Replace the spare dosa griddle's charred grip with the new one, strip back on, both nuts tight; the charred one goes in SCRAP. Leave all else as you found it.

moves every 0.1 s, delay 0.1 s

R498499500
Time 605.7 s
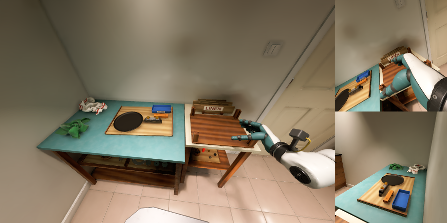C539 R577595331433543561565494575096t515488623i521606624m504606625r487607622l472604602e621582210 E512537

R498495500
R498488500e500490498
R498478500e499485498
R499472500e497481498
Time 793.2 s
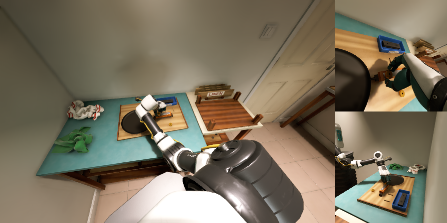C548 R485654386500600499535501593031t514524624i524570626m506570625r490540562l478539556e510624295 E462547

R499498499500439500500r500500502
R499498499500440500500r500500502l500500502
R500498499500439501500r500500502l500500502
R499499499499439501500
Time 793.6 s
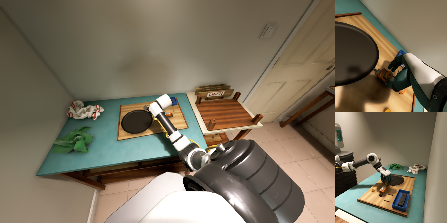C548 R484655386501600500449500586032t515523624i524570625m506570625r490540565l478539559e532626297 E462547

R499498499499439501500
R499498499499440501500
R500498499499442501500
R500498500499443501500
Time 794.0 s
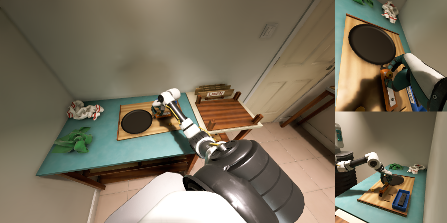C548 R484655386501600500403501525032t515523624i524570625m506570625r490540566l478539560e539617310 E462547

R500498500499445500500
R499498499500449500500m500499500
R498498498500456500500t500505499i499498500m500497499r500500499l501500499
R499498498500467500500t500500501i500501500m500499500r500499500l501500500
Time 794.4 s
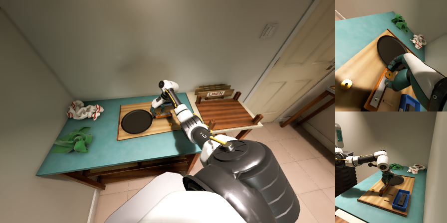C548 R484655386500600500406500466032t515523624i524570625m506570625r490540566l478539559e529608320 E462547

R500498498500482500500t500506499i500497500m500497499r500500499l500500499
R501498498500493500500t501512498i500495499m500495499r500500497l500500497
R501498498t501517496i499492499m500492498
Rt501511497i499495499m500496499r500500497
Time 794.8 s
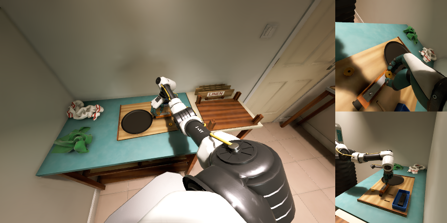C548 R485655386500600500416500445022t515528624i524566625m506565624r490540564l479539557e521600326 E462547

Rt502511497i499497499m500497499r500500497l501501498
Rt502511497i500497499l501501498
Rt502514496i500494499m500495499r500500497l501501498
R498497497r500501497l500500498
Rt502515496m500495499l500500498
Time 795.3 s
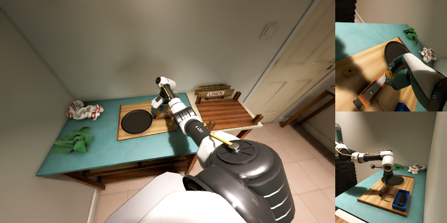C548 R484655386500600500416500445018t515530623i523564624m506563624r490540560l479540554e520599326 E462547

Rr500501498l500500498
R498498497500501500500r500501498l500501498
R499498498500510500500t502516495
R499498498500522500500r500501499
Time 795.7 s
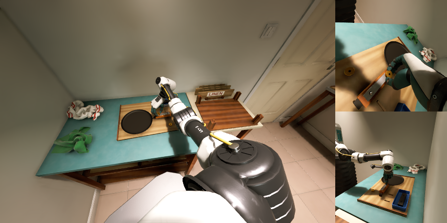C548 R484655386500600500416500446018t515530624i524563625m506562624r490541557l478541552e520599326 E462547

R499498498500537500500r499501499
R499498498501548501500
R499498498501554501500
R499498498501557501500
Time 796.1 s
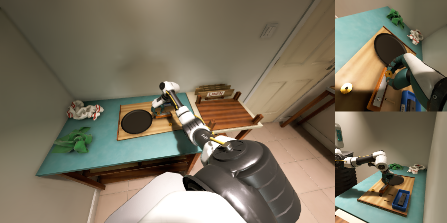C548 R485655387501600500400501501017t513531623i524564625m506562624r490542556l478541551e535613315 E462547

R498498498500558501500
R498498498500560501500t505515496i499494498r500501500
R498498499501560501500
R499498499501560500500
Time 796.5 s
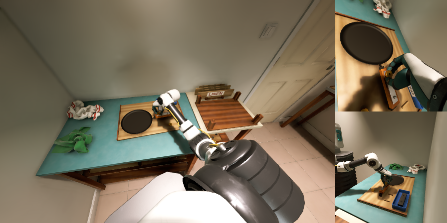C548 R485655387500600499428501569017t514531624i524563624m506562624r490543556l478541551e537623302 E462547

R499497499501561500500
R499497499501562500500
R499498499501561500500
R499498499501561500500
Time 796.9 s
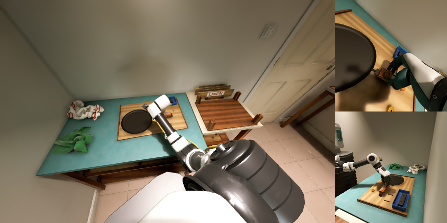C548 R485655387500600499499501600017t514531624i524564625m506562624r490543556l478541551e521627293 E462547

R499497499501561499500
R499497499501561499500
R499497499501561499500
R499497500501561499500
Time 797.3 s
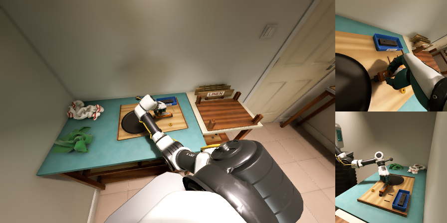C548 R485655386499600499570501571017t515531624i524564625m506562624r490543556l478541551e505621298 E462547

R499497500500555499500
R500497499500546499500
R501497499501533500500t502507498i499497499m500498499
R501497499501519500500t500499500i500499500m500499500
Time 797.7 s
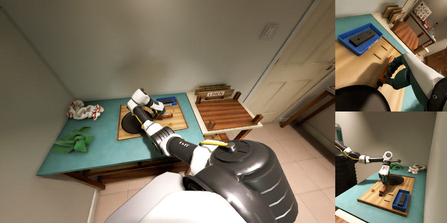C548 R485655386500600500598500518017t514531624i524564625m506562624r490543556l478541551e495608309 E462547

Rt500498500i500502500m500502500
R501497499500499500500t500496500i500504500m500504500
R500497499500490500500t501497500i500505500m500505500
R500497499500479500500i500502500
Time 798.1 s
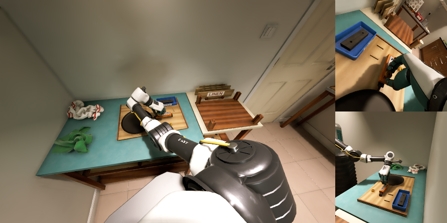C548 R485655386500600500599500516025t514527624i524568625m506565624r490543556l478541551e495607309 E462547

R499497499500466500500t500498500m500503500
R500497498500453500500t500498500i500501500m500502500r500498504l501498503
R500497498501445500500m500502501r500499504l500498505
R500498498501441500500t500498501i500502501m500502501r500497504l500499504
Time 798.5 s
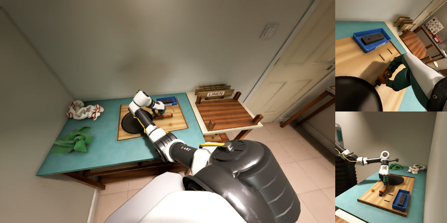C548 R485654386500600499575501566029t514525624i524569625m506569625r490541559l479540554e503619299 E462547

R500498499501441500500r500499505l500500502
R499498499500441500500t501499500r500499505l501500502
R499498500500441500500
R499499499500440500500l500500502
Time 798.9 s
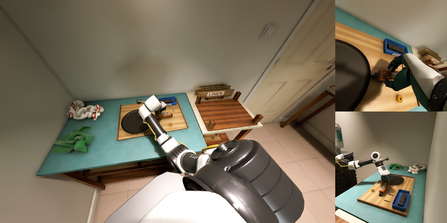C548 R485654386500600500507500600032t515523624i524570626m506570625r490540565l479539557e518627293 E462547

R500499499500440500500r500500501l500500502
R499498499500441501500r500500501
R499498499500441501500
R499498499499441501500l501500501
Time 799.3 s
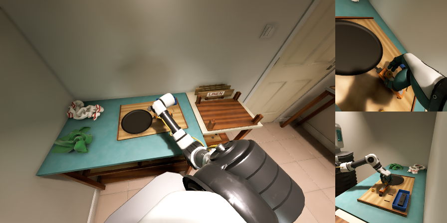C548 R484655386501600500442500581032t515523624i524570626m506570625r490540566l478539559e532626297 E462547

R499498499499440501500
R499498500499440501500
R499498500499441501500
R499498500499444500500
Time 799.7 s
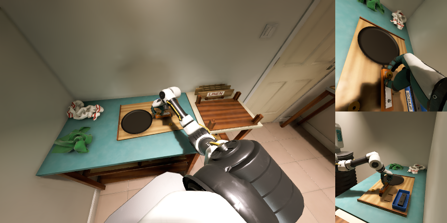C548 R484655386501600501401501517032t515523624i524570626m506570625r490540566l479539559e539618310 E462547

R499498499499447500500t500501500i499498500m500499500
R499498498500456501500t500506499i499496499m500497499r500500499l500500499
R500498498500467501500t500501500i500499500m500499500r500501500l500499500
R500498497500482500500t500506499i500496499m500497499r500500499l500500499
